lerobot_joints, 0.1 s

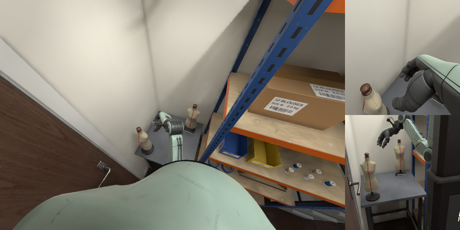R joints -22 -1 131 20 -87 25, 457 283 423, -14 50 -85, 97 26 -1, 60, tips 19 16 149, 31 96 150, 8 95 150, -13 49 80. Torso joints 832. Base. Head 21 52. Camera 100 27 1085, 57 22 -79, 36 -93 0
{"j1.pos": -22.1, "j2.pos": -1.0, "j3.pos": 130.9, "j4.pos": 19.9, "j5.pos": -86.7, "j6.pos": 24.8, "grip.pos": 52, "thumb_x.pos": 19.3, "thumb_y.pos": 16.4, "thumb_z.pos": 148.5, "index_x.pos": 31.0, "index_y.pos": 96.0, "index_z.pos": 149.6, "middle_x.pos": 8.4, "middle_y.pos": 95.4, "middle_z.pos": 149.7, "ring_x.pos": -13.3, "ring_y.pos": 48.5, "ring_z.pos": 79.6, "t1.pos": 832.4, "forward.pos": 0.0, "left.pos": 0.0, "turn_left.pos": 0.0, "pan.pos": 21.0, "tilt.pos": 52.5}

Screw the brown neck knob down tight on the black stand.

{"j1.pos": -18.3, "j2.pos": -1.9, "j3.pos": 130.1, "j4.pos": 24.4, "j5.pos": -85.1, "j6.pos": 23.4, "grip.pos": 52, "thumb_x.pos": 19.4, "thumb_y.pos": 16.6, "thumb_z.pos": 148.1, "index_x.pos": 31.0, "index_y.pos": 95.9, "index_z.pos": 149.6, "middle_x.pos": 8.4, "middle_y.pos": 95.4, "middle_z.pos": 149.7, "ring_x.pos": -13.2, "ring_y.pos": 48.5, "ring_z.pos": 79.7, "t1.pos": 832.4, "forward.pos": 0.1, "left.pos": 0.0, "turn_left.pos": 0.0, "pan.pos": 21.0, "tilt.pos": 52.5}
